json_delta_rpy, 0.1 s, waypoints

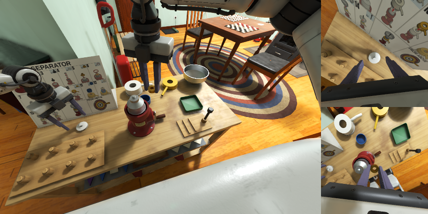R 446 -70 253, 0 -1 -100, -57 -82 1, 30. L 528 321 60, 0 0 -100, 75 -66 0, 85. Base. Head -15 52. Camera 143 -20 521, 60 -16 -78, -26 -96 0

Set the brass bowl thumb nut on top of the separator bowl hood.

{"right": {"position": {"x": 10.3, "y": 70.3, "z": -5.4}, "rotation": {"roll": 0.3, "pitch": -0.1, "yaw": 0.5}, "grip": 0.17}, "left": {"position": {"x": 0.2, "y": 0.1, "z": -3.5}, "rotation": {"roll": 0.2, "pitch": -0.3, "yaw": -0.3}}, "base": {"forward": 0.4, "left": 0.0, "turn_left": 0.0}, "head": {"pan": -0.3, "tilt": 0.0}}
